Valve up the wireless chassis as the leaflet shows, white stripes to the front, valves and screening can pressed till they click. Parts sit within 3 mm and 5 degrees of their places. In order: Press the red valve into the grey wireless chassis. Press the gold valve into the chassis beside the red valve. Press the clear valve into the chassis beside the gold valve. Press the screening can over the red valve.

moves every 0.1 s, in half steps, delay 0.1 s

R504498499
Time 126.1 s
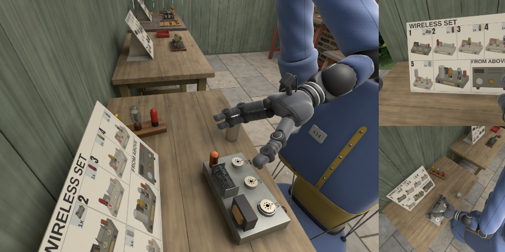C539 R533582335414538467472519594152t500408677i515590678m485590678e570476432

R502494499
R502484499e496488501
R502470499e497472499
R504458499e497460499
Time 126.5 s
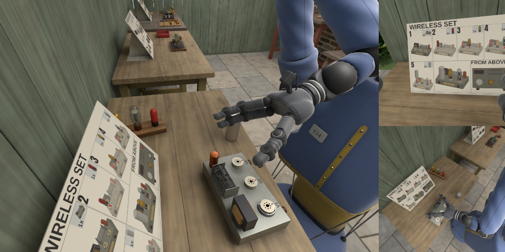C539 R533579335414538467472519594152t500408677i515590678m485590678e570476433

R504450499e495460506
R504444499e493460513
R502448499e494460508
R502454499e496458501
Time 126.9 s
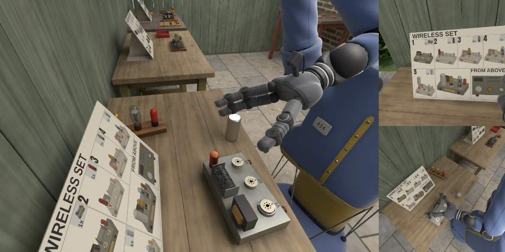C539 R533569335414538467472519594152t500408677i515590678m485590678e570467434

R504454499e498458501
R504454499e496458501
R504454499e496458501
R504454499e496458501
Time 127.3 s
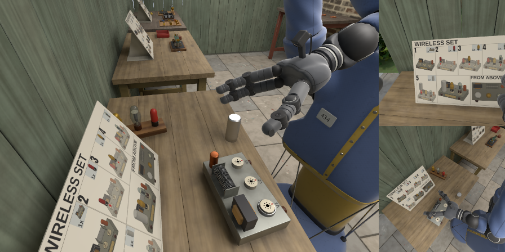C539 R533559335414538467472519594152t500408677i515590678m485590678e570457434

R504458499e496460499
R502458499e496460499
R501456497e496460501
R504456499e496460501
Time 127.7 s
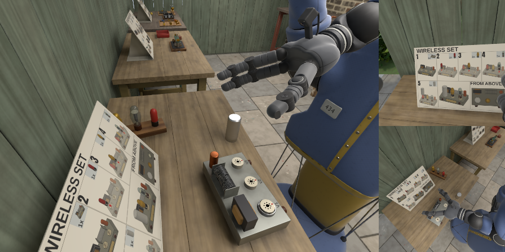C539 R533551335414538467472519594152t500408677i515590678m485590678e570448434

R504462499e496460495
R504474499e496464489
Re495482491
hold
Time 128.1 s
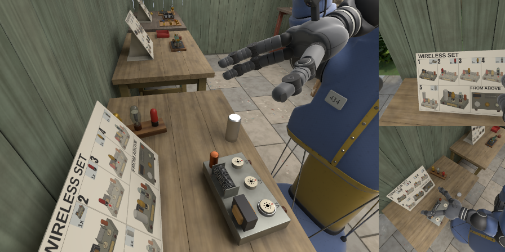C539 R533544335414538467472519594152t500408677i515590678m485590678e570439432

R502496499
hold
hold
hold
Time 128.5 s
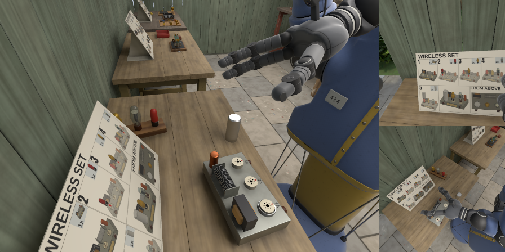C539 R533544335414538467472519594152t500408677i515590678m485590678e570439432

B497496502
B492490506
B486482511
B480475515
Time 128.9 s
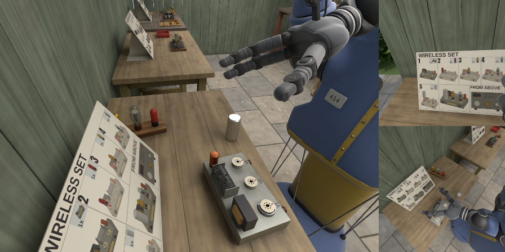C539 R534544336414538466471518594152t500408677i515590678m485590678e570439434

B475468519
B471462522
B467456526
B464452528
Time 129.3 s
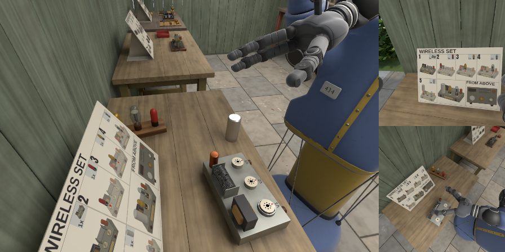C539 R542544347416538461466518592152t500408677i515590678m485590678e572439445

B460448530
B459445531
B458443533
B458444533
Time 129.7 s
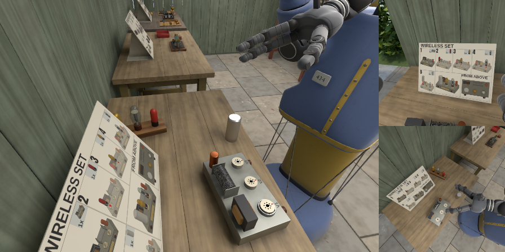C539 R552544364420538454457518589152t500408677i515590678m485590678e573439464

B458445532
B459446531
B462450529
B465454527
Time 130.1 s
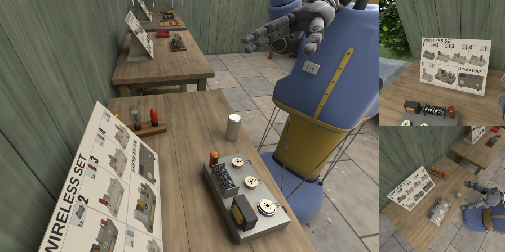C539 R561544382425538446449519584152t500408677i515590678m485590678e572439483

B468458524
B472464521
B478471517
B483478513
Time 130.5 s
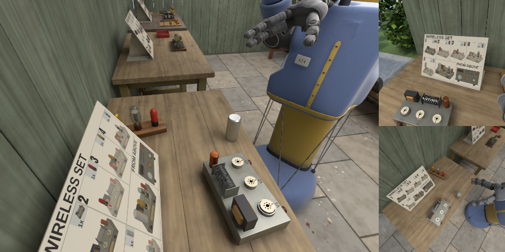C539 R566544396429538441444519580152t500408677i515590678m485590678e570439498

B489486508
B495493504
hold
hold
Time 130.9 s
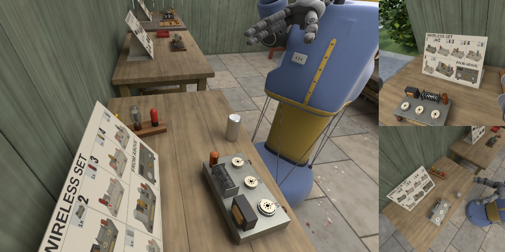C539 R567544400430538440442519579152t500408677i515590678m485590678e569439503

hold
hold
R487498493t500506500i500494500m500494500e492500513
R469500480499500498500t500512500i500488500m500488500e471508515
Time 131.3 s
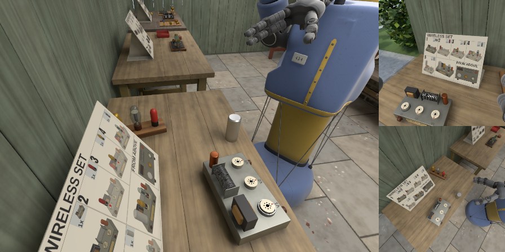C539 R567544400430538440442519579152t500408677i515590678m485590678e569439504

R452502475500498492500t500511500i500489500m500489500e426524525
R443506478502494487500t500509499i500490499m500490499e390540538
R438512484503492482500t500507499i500490499m500490499e374554552
R438518490502492480500t500506500i500489500m500489500e370566561
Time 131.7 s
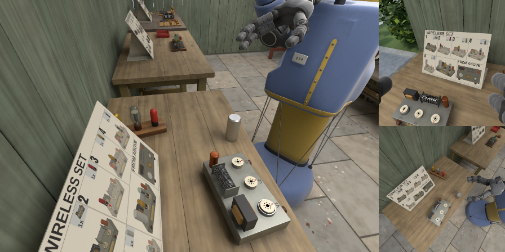C539 R556545395434544439442522578130t500422677i515575678m485575678e557443509

R442522495500492479500t500506500i500488500m500488500e376572566
R443524499500494479500t500507500i500488500m500488500
R444528503502494480500t500508500i500488500m500488500
R447532506505494482500t500508500i500488500m500488500
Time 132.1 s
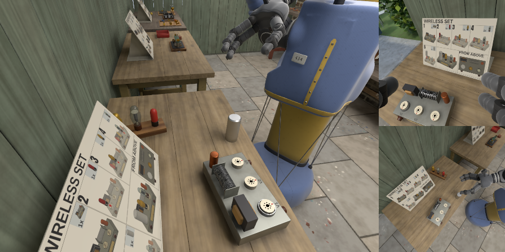C539 R543551394444554436442530576107t500431677i515561678m485561678e532457521

R449534510503494484500t500508500i500488500m500488500
R450536514504496486500t500509500i500488500m500488500e431570559
R450538515505498490500t500510500i500488500m500488500e445562551
R455536516505500494500t500510500i500488500m500488500e456554539
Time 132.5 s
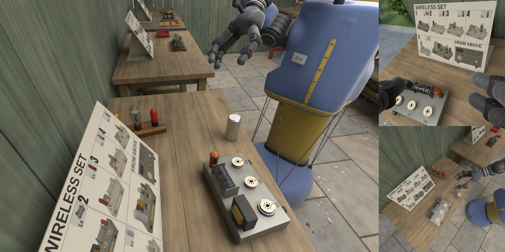C539 R531559396453562437443534575083t500441677i515546678m485546678e515471533

R455538518504502499500t500509500i500495500m500495500e462546526
R457538518503504503500t500511500i500495500m500495500e468536518
R458540519503504503500t500512500i500496500m500496500e473534515
R458540521504504505500t500512500e476534516
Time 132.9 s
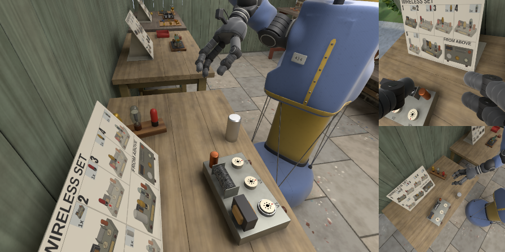C539 R521568400452564439445532577062t500453677i515538678m485538678e508480538

R457540524504504505500t500503499i500496499m500496499e476536516
R459542523504504505500t500512497i500489498m500489498e475536514
R460540525504506507500t500504500i500497500m500497500
R460538525507508508500t500512498i500493499m500493499
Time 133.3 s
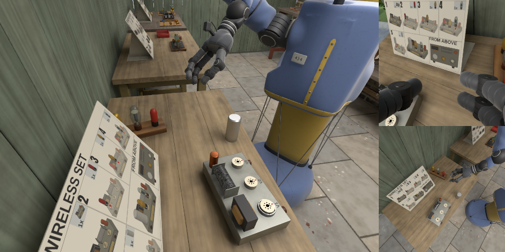C539 R511578405449564442446528579043t500465675i515530677m485530677e503486541

R462540525509508510500t500497501i500506501m500506501
R463540524510510513500t500496501e495502476
R464540526510510513500e510484465
R465540528512510513500e508486464
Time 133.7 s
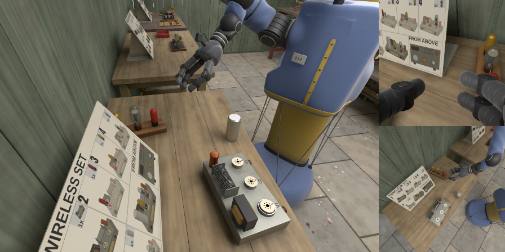C539 R502587410441563450449519584046t500465676i515533678m485533678e501489538

R463538530512510513500e498500467
R461540531510510512500e494510468
R463540528510508512500
R463540530509508510500
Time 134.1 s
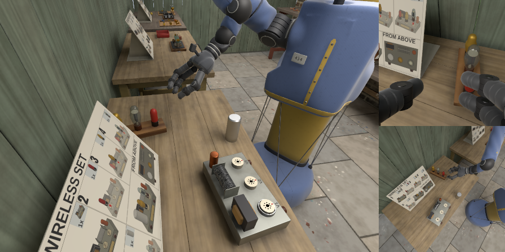C539 R493596417432561459453508588049t500464676i515535678m485535678e502487531

R463540530507508508500
R463538530504506507500
R465538528504504505500
R465536523
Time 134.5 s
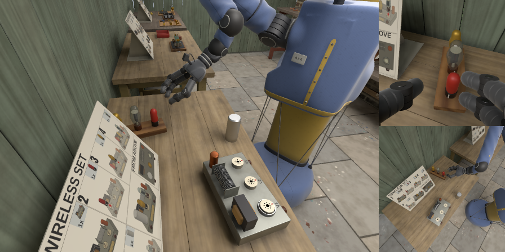C539 R484605423428559464457501590049t500464676i515535678m485535678e499492528

R473532515e481534521
R482522508e488526514
R492508500501500502500
hold
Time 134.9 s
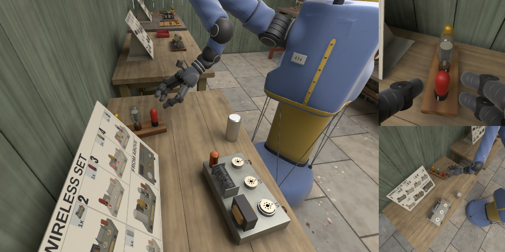C539 R478612426427559465457500590049t500464676i515535678m485535678e495498531

hold
hold
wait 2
R506494500
hold
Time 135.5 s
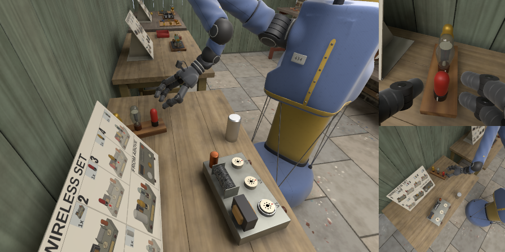C539 R478612426427559465457500591049t500464676i515535678m485535678e495499532

hold
hold
R494510495
R485524492500502500500
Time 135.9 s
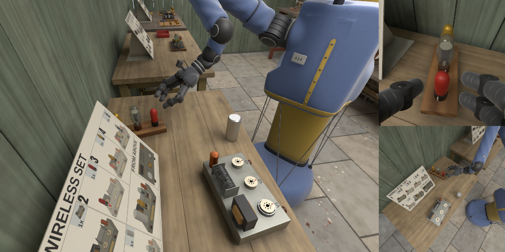C539 R478612426427559465457500590049t500464676i515535678m485535678e495498531

R477536488t500505499i500496499m500496499
R476538484502502499500t500503500i500497500m500497500
R475538487t500505499i500496499m500496499
R477536488t500513497i500490498m500490498e475552506
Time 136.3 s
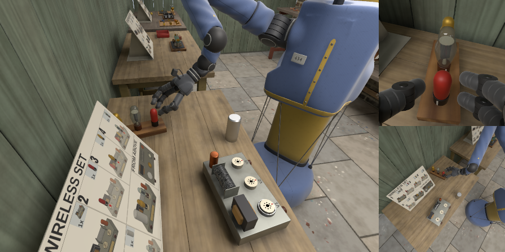C539 R473620423427559467459499591043t500467676i515532678m485532678e492504528

R481528491t500504501i500496501m500496501e476550512
R486520496t500502500i500498500m500498500
R495508497t500511497i500490498m500490498
Rt500498501i500501501m500501501
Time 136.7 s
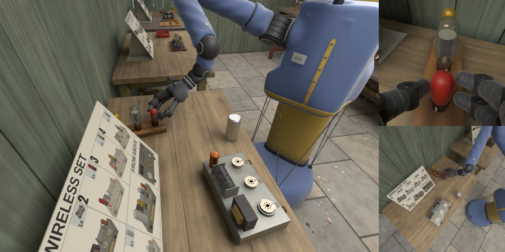C539 R468626422427560467459499591031t500473676i515527677m485527677e488511528

hold
Rt500493502
hold
Rt500504500i500495500m500495500
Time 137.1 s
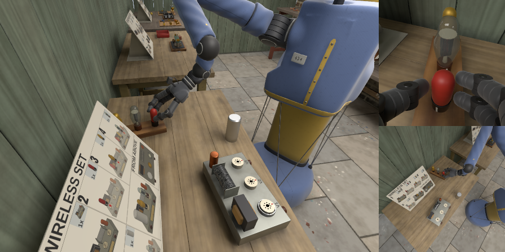C539 R468626421427559467459500591034t500471677i515528678m485528678e488512528

hold
Rt500505500i500494500m500494500
Rt500505500i500494500m500494500
Rt500501500i500498500m500499500
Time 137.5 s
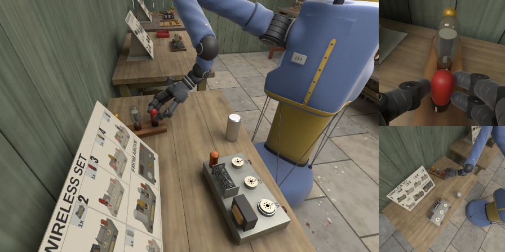C539 R468626421427559467459500591025t500475677i515522679m485523679e488512528

Rt500512496i500491497m500491497
Rt500523490i500483493m500482493
Rt500532484i500476489m500475489
Rt500530485
R504488499t500530486i500476490m500475490
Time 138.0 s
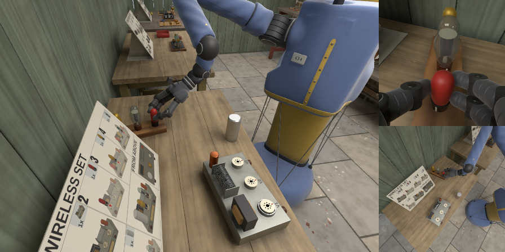C539 R468626421427559467459500591022t500477676i515521678m485522678e488512528

R504478499
R504466499
R502460499
R503464501
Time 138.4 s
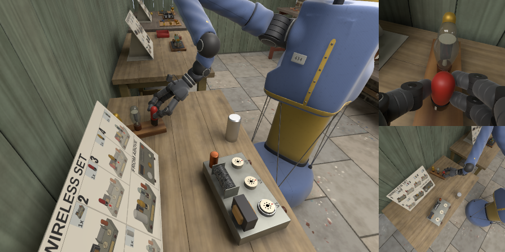C539 R468623421427559467459500591021t500478676i515520678m485521678e489510530

R503472501
R504484499
hold
hold
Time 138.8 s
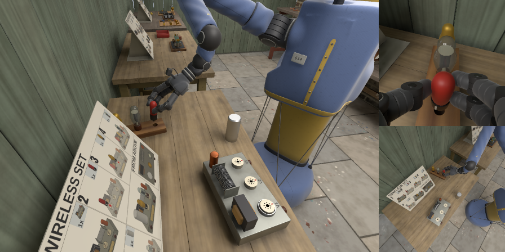C539 R468617421427559467459500591021t500478676i515520678m485521678e490508532

hold
R512486492
R524474478e510478472
R543466457e519464440
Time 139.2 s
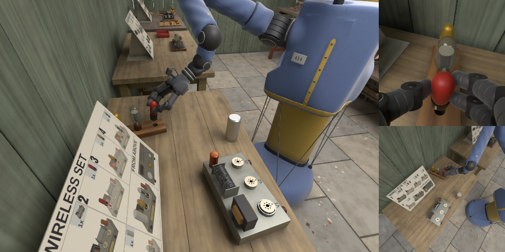C539 R469616421427559467459500591021t500478676i515520678m485521678e490507531

R557466442e526460416
R568468430e530460403
R574470427500498500500e533464404
R577470424500494500500e547446410
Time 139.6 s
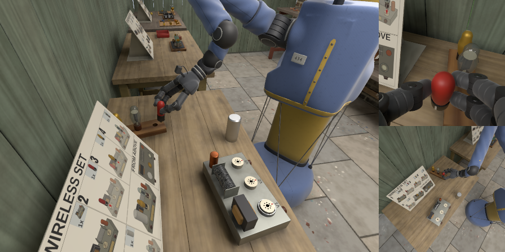C539 R480610409427559467459500591021t500478676i515520678m485521678e497497514

R577472426502490499500e560438418
R577470424504488499500e552452431
R577470424503488497500e537474443
R572472423501488497500e528484449
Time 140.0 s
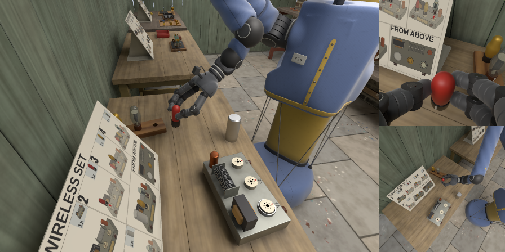C539 R496605393429560463453499588021t500478676i515520678m485521678e509485495

R572472423501486497500e530488449
R572470423501486497500e530488455
R572466421501488497500
R569466420501488497500
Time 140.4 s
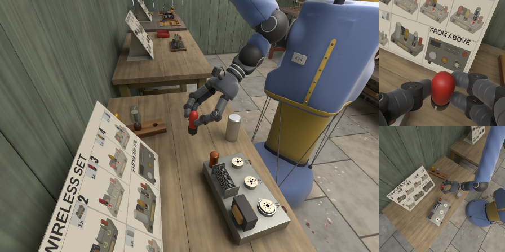C539 R511599377434562458445498584021t500478676i515520678m485521678e517481483

R568468416502486499500
R566480417502486499500e530500449
R568490416501488497500e532504442
R571500417501488497500e529512439
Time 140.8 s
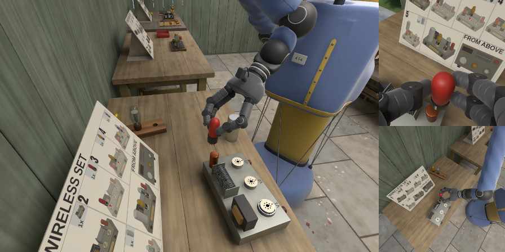C539 R525594359438563453438497578021t500478676i515520678m485521678e525479471

R571506417502488499500e530518434
R573514419500490500500e534522429
R574514420500492500500e540524427
R571518425e544524427
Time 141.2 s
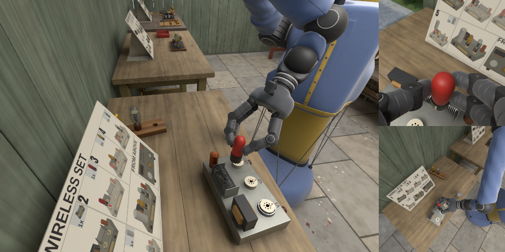C539 R540595341443565450432497573021t500478676i515520678m485521678e534482456

R566520431e547524429
R557520440e539524437
R546518452e531524451
R532518469e518522465
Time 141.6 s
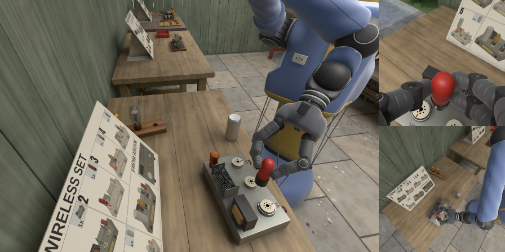C539 R553600326444565449431497572021t500478676i515520678m485521678e545486441

R521516481e509518476
R510508493e501512489
R506502498e497506497
Re496504499
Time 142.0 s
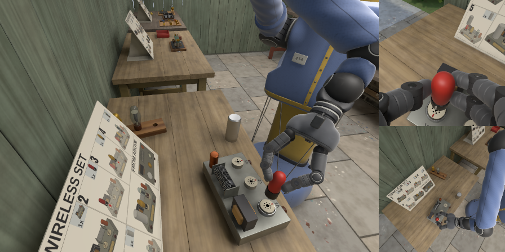C539 R558604321444565449431497572021t500478676i515520678m485521678e548489435

hold
R503500501
R502508499500498500500
R504516499
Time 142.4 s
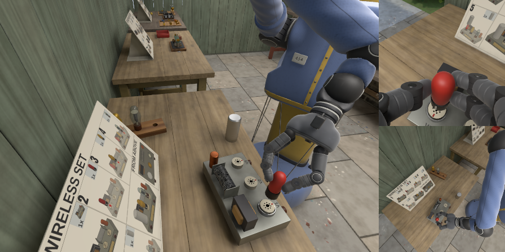C539 R558604321444565449431497572021t500478676i515520678m485521678e548489435

R503526497499500498500
R505532496
R503530497
R504524499502500499500
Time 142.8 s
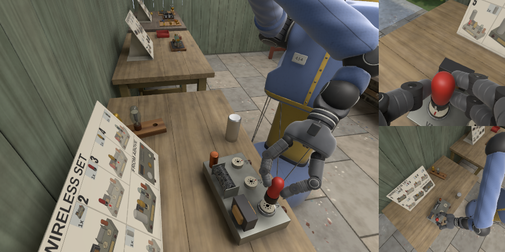C539 R558609321445565448430498572021t500478676i515520678m485521678e547493433

R503518501
R503512501m500474489
R503506501
hold
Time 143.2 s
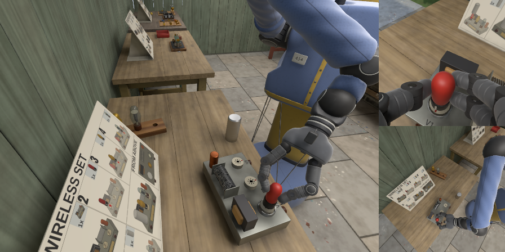C539 R559614321445566449430497572021t500478676i515520678m485521678e547496431

hold
hold
R502498499
R502504499
R503508501
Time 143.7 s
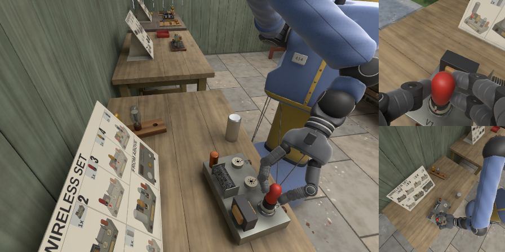C539 R558614320445566449430497572021t500478676i515520678m485521678e547496431

R503510501
R503508501
R504510499
R504514499
